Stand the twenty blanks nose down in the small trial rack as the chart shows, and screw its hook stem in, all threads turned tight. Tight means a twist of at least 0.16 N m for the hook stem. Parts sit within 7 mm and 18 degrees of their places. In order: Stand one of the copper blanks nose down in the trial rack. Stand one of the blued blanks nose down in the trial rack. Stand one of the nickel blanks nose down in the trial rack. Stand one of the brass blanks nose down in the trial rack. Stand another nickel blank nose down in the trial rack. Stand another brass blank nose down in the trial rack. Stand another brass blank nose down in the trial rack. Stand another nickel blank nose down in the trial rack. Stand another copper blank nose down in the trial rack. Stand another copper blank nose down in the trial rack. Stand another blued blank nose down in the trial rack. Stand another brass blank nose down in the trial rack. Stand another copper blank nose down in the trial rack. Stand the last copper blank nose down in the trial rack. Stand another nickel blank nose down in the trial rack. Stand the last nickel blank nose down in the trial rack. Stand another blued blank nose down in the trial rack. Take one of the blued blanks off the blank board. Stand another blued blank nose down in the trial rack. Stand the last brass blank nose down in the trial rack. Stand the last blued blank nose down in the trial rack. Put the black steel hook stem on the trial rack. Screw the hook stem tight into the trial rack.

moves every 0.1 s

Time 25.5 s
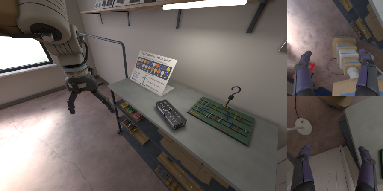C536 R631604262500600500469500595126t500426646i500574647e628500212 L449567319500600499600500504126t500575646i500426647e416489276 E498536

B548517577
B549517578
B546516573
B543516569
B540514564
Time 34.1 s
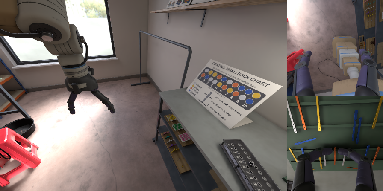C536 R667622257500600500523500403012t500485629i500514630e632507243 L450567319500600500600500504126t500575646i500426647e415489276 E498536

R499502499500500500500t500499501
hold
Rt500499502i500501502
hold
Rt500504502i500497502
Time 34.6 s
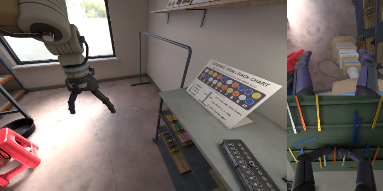C536 R667622257501600500523500403012t500485629i500514630e632507243 L450567319500600499600500504126t500575646i500426647e415489276 E498536

Rt500504501i500496501
hold
Rt500503501i500496501
Ri500496501
Rt500502501i500496501
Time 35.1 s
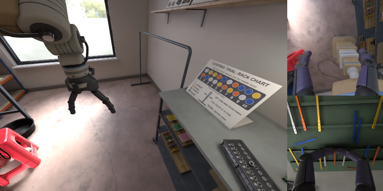C536 R667622257501600500523500403002t500491629i500509630e632507243 L450567319500600499600500504126t500575646i500426647e415489276 E498536

Rt500503501i500496501
Rt500498501i500500501
Rt500500499i500498499
Rt500502498i500495497
Rt500504498i500494497
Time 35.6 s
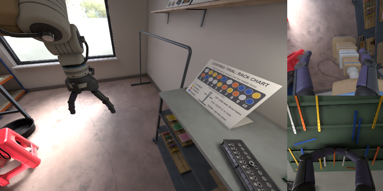C536 R667622257501600500523500403001t500490628i500508629e632507243 L450567319500600499600500504126t500575646i500426647e415489276 E498536

R498499499
R498496499
R498491499
R498486499500501500500
R497486500501507502500
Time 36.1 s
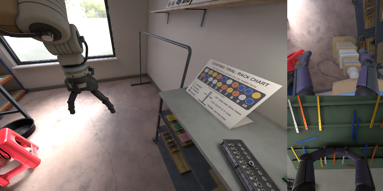C536 R667620257500600500522500403000t500491629i500508630e630504243 L450567319500600499600500504126t500575646i500426647e414489276 E498536

R496487502502515505500
R493491505503527509500
R489493508503537512500
R486492511502544516500
R483492513500546518500
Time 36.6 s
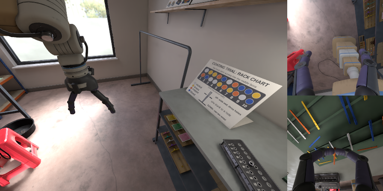C536 R662615261484598508468503405000t500491629i500508630e632505235 L450567319500600499600500504126t500575646i500426647e414489276 E498536

R479491516497547519500
R476490519495547521500
R475490521493546522500
R474490521491544524500
R471489523488543526500
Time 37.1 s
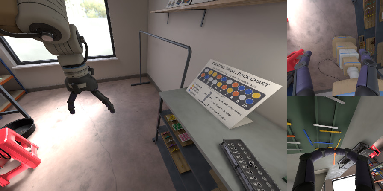C536 R649610272460589523412470463000t500491629i500508630e635512226 L450567319500600499600500504126t500575646i500426647e414489276 E498536

R469489524486541527500
R468488526484540527500
R466487527482539529500t500504498i500493496
R465487528480537530500
R464487529479535531500
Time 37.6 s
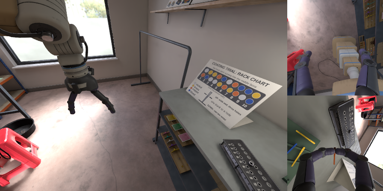C536 R631604287439572534440431540000t500491629i500507630e638524222 L450567319500600499600500504126t500575646i500426647e414489276 E498536

R464487529477532532500
R464486530475530533500
R463486531473528535500
R463487530473526535500
R464487529472523534500
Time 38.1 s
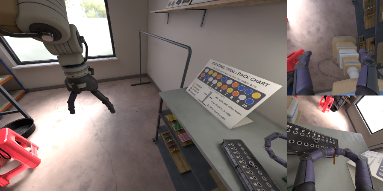C536 R612597304424548543515449585000t500490630i500507629e640537223 L450567319500600499600500504126t500575646i500426647e414489276 E498536

R464488528472521534500
R469493524477516529500
R476498518483511522500
R485502510490507512500
R492504504
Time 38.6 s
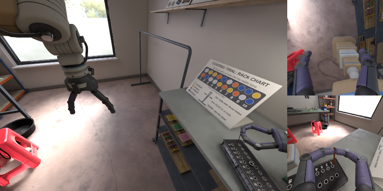C536 R597595315417530548549499587000t500490630i500507629e640543228 L450567319500600499600500504126t500575646i500426647e414489276 E498536

R496503500500501501500t500506497i500494498
R498501499500501501500
hold
hold
Rt500506494i500497499
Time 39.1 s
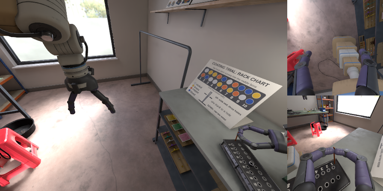C536 R596596316418529548551500586000t500490631i500505628e640543229 L450567319500600499600500504126t500575646i500426647e414489276 E498536

hold
hold
R498502498499500498500
R497506498498499496500
R497509498498499495500i500497501
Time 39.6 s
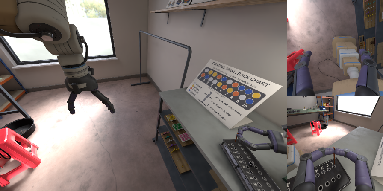C536 R596597316418532548550500586000t500490631i500505628e640543229 L450567319500600499600500504126t500575646i500426647e414489276 E498536

R497510498498500495500
R498509498498500497500
R499508498
R502508498499500498500
R505507497498500495500t500506497i500492495
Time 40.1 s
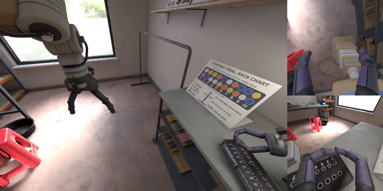C536 R596603315420537546550500587000t500494626i500507632e640543231 L450567319500600499600500504126t500575646i500426647e414489276 E498536

R509505495495500491500t500502501i500491494
R510504495493500488500
R506505496491500485500t500502500
R502504498493500489500t500503499
hold
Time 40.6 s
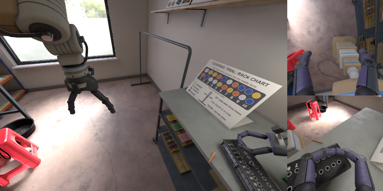C536 R600607313429557541550500586000t500494628i500506631e641542231 L450567319500600499600500504126t500575646i500426647e414489276 E498536

hold
Rt500502500i500493496
Rt500499501i500497498
R499496498t500498501i500499498
R500493498t500494502i500504499
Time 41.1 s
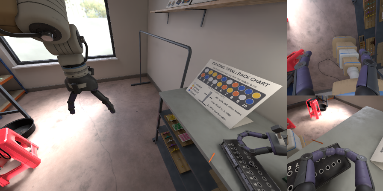C536 R600607313429558541550500587000t500493628i500507631e640542231 L450567319500600499600500504126t500575646i500426647e414489276 E498536

R499490498505495496500t500492501i500508499
R497489498510489490500t500492501i500508500
R495490497516482483500t500496500
R492493497523474476500
R490497497526469473500
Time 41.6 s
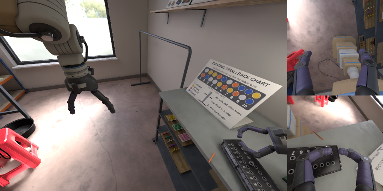C536 R598603312435566537516464592014t500484630i500515631e640540230 L450567319500600499600500504126t500575646i500426647e414489276 E498536

R490498497526465472500
R490499498525463472500
R489500498524461473500
R489500497523460474500
R489501497522459475500
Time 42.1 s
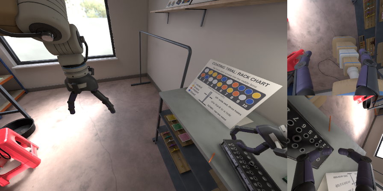C536 R594604311448580529436441549014t500484630i500515631e640540236 L450567319500600499600500504126t500575646i500426647e414489276 E498536

R489502498520458476500
R489503497518456476500
R489503498517455477500
R490504498515455478500
R489505497513453479500e494498528
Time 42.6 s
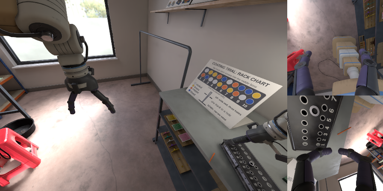C536 R589608310464591520411472464014t500484630i500515631e639540247 L450567319500600499600500504126t500575646i500426647e414489276 E498536

R489506497512452480500e492497529
R489506497510452481500e490497530
R489507497508451482500e488497532
R489508498507450484500e486491531 Le502501502
R489509497505449485500e484484531
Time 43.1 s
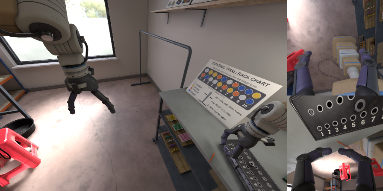C536 R584613309480598510473505404014t500484630i500515631e634538262 L450567319500600499600500504126t500575646i500426647e415489275 E498536

R489509497503449486500e480476533 Le502501501
R489510497501449486500e478477533
R492511497500452488500
R492511498499458490500
R493511497498469493500e481495522
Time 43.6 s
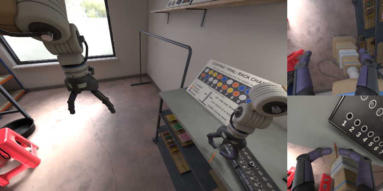C536 R580619308498600501557502418014t500484630i500515631e623530277 L450566319500600500600500504126t500575646i500426647e415489275 E498536

R495506498499482496500e488494513
R498503499500492498500e494495506
hold
R499499499500499500500
hold
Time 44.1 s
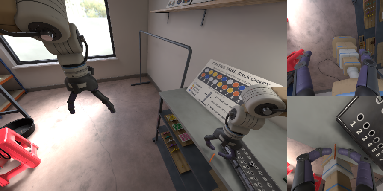C536 R580621308500600500566500425014t500484630i500515631e619528281 L450566319500600500600500504126t500575646i500426647e415488275 E498536

hold
R500502498
R500506498
R500509499
R500510499
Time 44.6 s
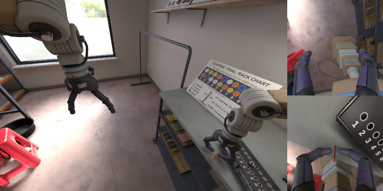C536 R580624308500600500566500425014t500484630i500515631e619529281 L450566319500600499600500504126t500575646i500426647e415488275 E498536

R500508499
R499505499
R499502499
hold
hold
Rt500505500i500495500
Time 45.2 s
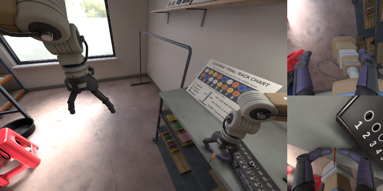C536 R580626308500600500566500425013t500485630i500515630e619531282 L450566319500600500600500504126t500575646i500426647e415488275 E498536

hold
Rt500505500
Rt500503501i500496501
Rt500503501i500496501
Rt500503501i500496501
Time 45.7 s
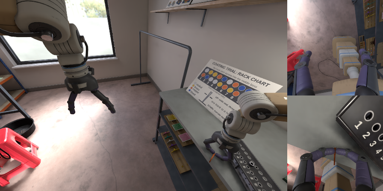C536 R580626308500600500566500425000t500491630i500508631e619531282 L450566319500600499600500504126t500575646i500426647e415488275 E498536

Rt500504500i500495500
Rt500500499i500498499
Rt500501498i500495497
Rt500503497i500492495
R499498499t500505497
R499495499
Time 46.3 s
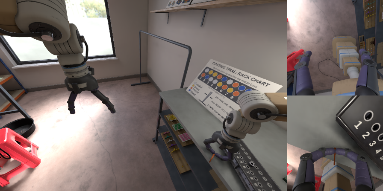C536 R580626308500600500566500425000t500491630i500508630e619531281 L450566319500600499600500504126t500575646i500426647e415488275 E498536

R499491499
R499486499
R499483499
R499483499
R500484499500504501500
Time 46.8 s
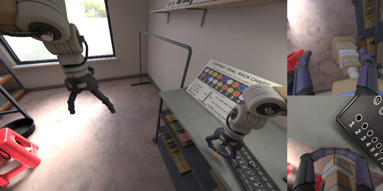C536 R580619308500600500566500425000t500491630i500508631e620528280 L450566319500600499600500504126t500575646i500426647e415488275 E498536

R502486499500511503500
R504486500501522506500
R506487501501533510500
R508488501500542513500
R509488501499546515500e521508468
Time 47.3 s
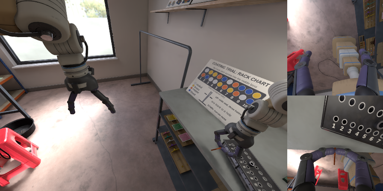C536 R583613308484599505514508401000t500491630i500508631e628529270 L450566319500600499600500504126t500575646i500426647e415488275 E498536

R510488501496547517500e520509466
R509488501494546518500e516510468
R509489502492545518500
R509489501489545519500
R509488501487545521500
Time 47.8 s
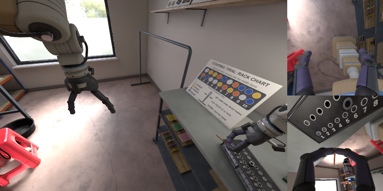C536 R588607310460591515436484425000t500491630i500508631e637535252 L450566319500600499600500504126t500575646i500426647e414489275 E498536

R509488501485543521500
R509489501483542522500
R508490502481541523500
R508490501479538524500
R508490501477536525500
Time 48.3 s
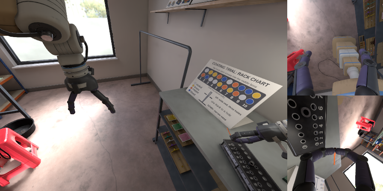C536 R592602312439576524422438500000t500491630i500508631e640540241 L450566319500600499600500504126t500575646i500426647e414489275 E498536

R508490501475536526500
R507491501474533526500
R506492501472532527500
R506493500470530528500
R505493500469528528500
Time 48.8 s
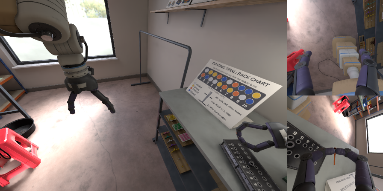C536 R596598313423556530478431569000t500491630i500508631e640542236 L450566319500600499600500504126t500575646i500426647e414489276 E498536

R505493500467526529500
R504494500466523529500
R503496500467521529500
R501499500470518526500
R499502499475513521500
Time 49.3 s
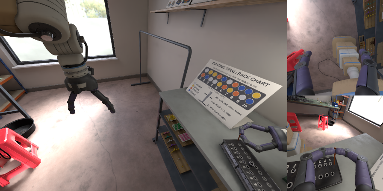C536 R597596314413534535533487594000t500491630i500508631e640543235 L450566319500600500600500504126t500575646i500426647e414489276 E498536

R497504500484508514500
R496504500493504507500
R496503500
hold
hold
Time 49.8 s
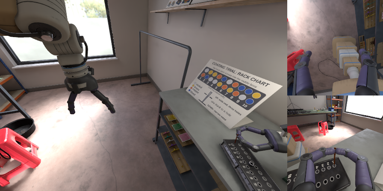C536 R596598314412529536538500593000t500491630i500508631e640544236 L450566319500600499600500504126t500575646i500426647e414489276 E498536

hold
R498501500499501499500
R496503500498500497500
R496505500499500497500
R498505500500500498500
R499506499
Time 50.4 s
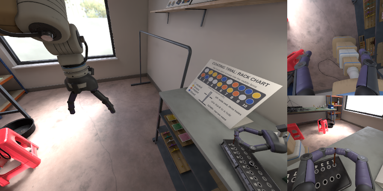C536 R595601315413533536538500592000t500491630i500508631e640544237 L450566319500600499600500504126t500575646i500426647e414489276 E498536

R501507498499500498500
R504507497498500496500
R507505496497500493500
R508503495496500489500
R508503495494500485500
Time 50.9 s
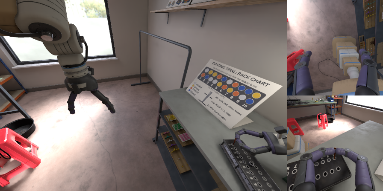C536 R598605314416543535538500592000t500491630i500508631e640544237 L450566319500600499600500504126t500575646i500426647e414489275 E498536

R504505496493500482500
R500507498492500482500
R499507499493499485500
R498504499495499489500
R498501499497500493500
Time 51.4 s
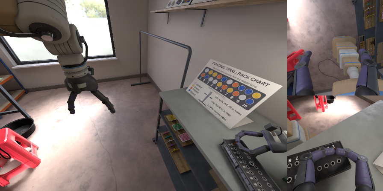C536 R600610313431567528538500592000t500491630i500508631e640542239 L450567319500600499600500504126t500575646i500426647e414489275 E498536

R499499499
R499499499
hold
hold
hold
Rt500502499i500496498
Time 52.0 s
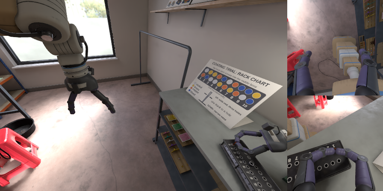C536 R600610313433569527538500592000t500491630i500508631e640542239 L450566319500600499600500504126t500575646i500426647e414489275 E498536

Rt500501500i500499500
Rt500498500i500502500
Rt500495500i500505500
Rt500494500i500507500
hold
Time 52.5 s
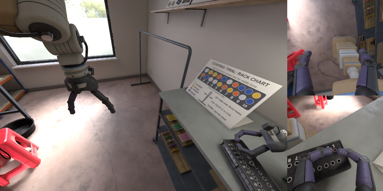C536 R600610313433569527538500592010t500486630i500513631e640542239 L450566319500600499600500504126t500575646i500426647e414489275 E498536

hold
Rt500499500
R499497499
R500494498
R501489493501498497500
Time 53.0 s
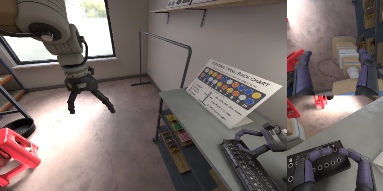C536 R600609312433569527538500592013t500485630i500515631e640542239 L450566319500600499600500504126t500575646i500426647e414489275 E498536

R503486486502496493500
R508486475503493487500
R515490462503490481500
R524494455503488478500e500500472
R533497453502487477500e499493472
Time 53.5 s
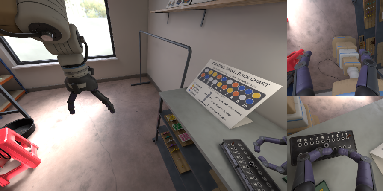C536 R610605295453585524521485597013t500485630i500515631e640543227 L450567319500600499600500504126t500575646i500426647e414489276 E498536

R539500455500487479500e498488476
R542502458499487481500e497483478
R545503459499488482500e495478477
R545504461499489483500e493472479
R547505462498489484500e492467482
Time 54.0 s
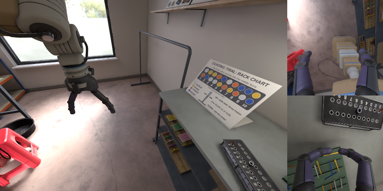C536 R634608274478596516494482598013t500485630i500515631e638533212 L450567319500600499600500504126t500575646i500426647e414489276 E498536

R548506463498489485500e490463487
R549506464498490485500e491471491
R548506465498490485500
R547508465497490486500
R545509466497491486500
